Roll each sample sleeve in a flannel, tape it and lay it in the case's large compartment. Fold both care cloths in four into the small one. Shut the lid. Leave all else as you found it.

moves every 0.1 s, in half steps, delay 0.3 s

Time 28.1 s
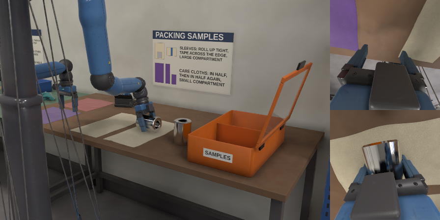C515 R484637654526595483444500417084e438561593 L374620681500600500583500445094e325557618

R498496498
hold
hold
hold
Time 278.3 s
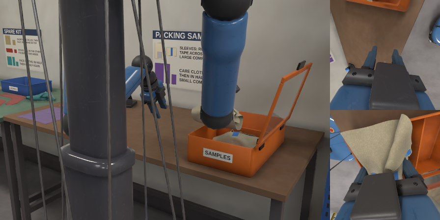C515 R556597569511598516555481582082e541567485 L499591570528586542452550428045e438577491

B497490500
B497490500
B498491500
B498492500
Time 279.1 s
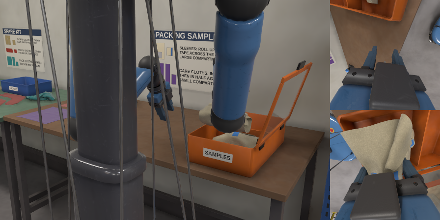C515 R563597561511598516555481582082e548567478 L506591563528586542452550428045e444577483

hold
B500499500
hold
hold
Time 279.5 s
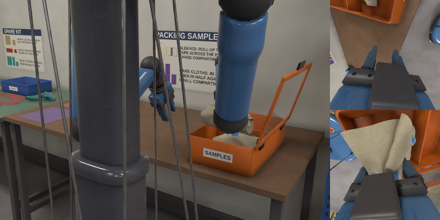C515 R564597560511598516555481582082e549567476 L507591561528586542452550428045e446577482

hold
hold
R498508494496500502500
R497526492492500505500
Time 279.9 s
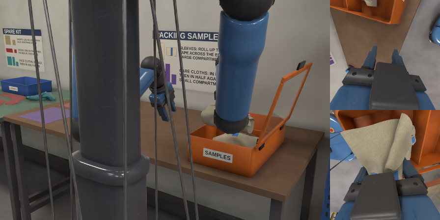C515 R564597560511598516555481582082e549567476 L508591561528586542452550428045e446577482

R497534492492500507500
R496536494492500505500
R496538494492500505500
R496540494492500507500
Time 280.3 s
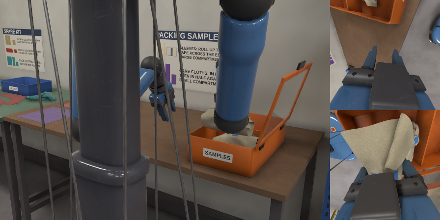C515 R564601559509599512555485582082e550567476 L508591561528586542452550428045e446577482

R496542496492500507500
R496548496492500505500
R498556498
R500558498
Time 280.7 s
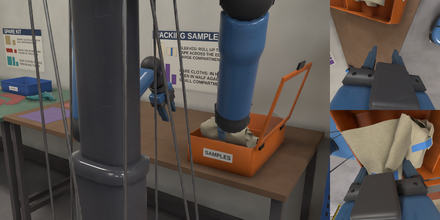C515 R564611558504600505556494583082e551567477 L508591561528586542452550428045e446577482

R500544498
R500524498
R498504500
hold
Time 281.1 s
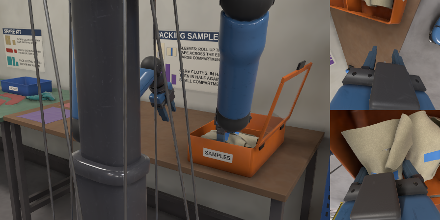C515 R563625558501600501556498583082e551566477 L508591561528586542452550428045e446577482

hold
hold
hold
R500492498
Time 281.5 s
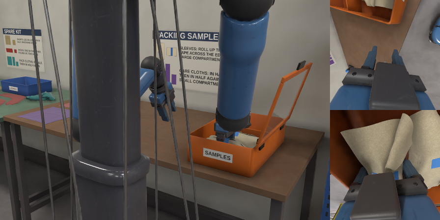C515 R563629558501600501556498583082e551566478 L508591561528586542452550428045e446577481

R500494498
R500498498
R498502500
R498498500
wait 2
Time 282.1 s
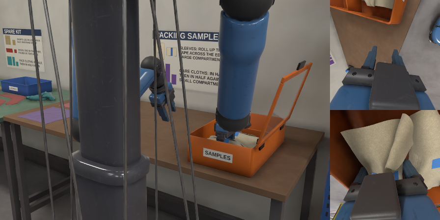C515 R563630557501600501556498583082e551566478 L508591561528586542452550428045e446577482

hold
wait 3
R500498500
R500504498
hold
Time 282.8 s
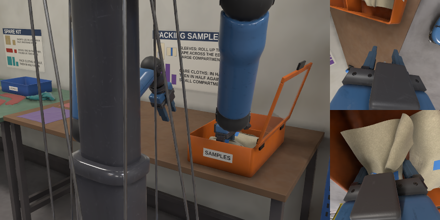C515 R563631558502600501556498583082e551566478 L508591561528586542452550428045e446577482

R498502498
hold
hold
hold
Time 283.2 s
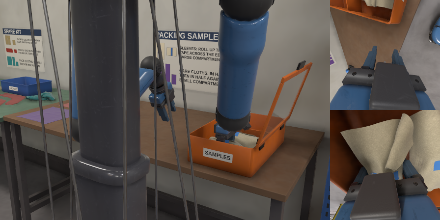C515 R563631558502600502556497583082e551566478 L507591561528586542452550428045e446577481

R500504498498500502510
R500502498498500502512
R500500498500500500500
hold
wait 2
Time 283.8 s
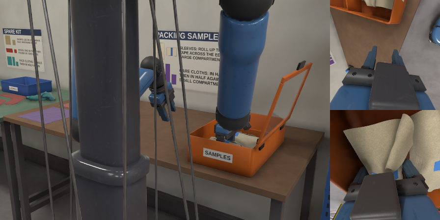C515 R563632558501600501556499583092e551566478 L507591561528586542452550428045e446577481

R500496500
R498488500
R498458500
R500430500
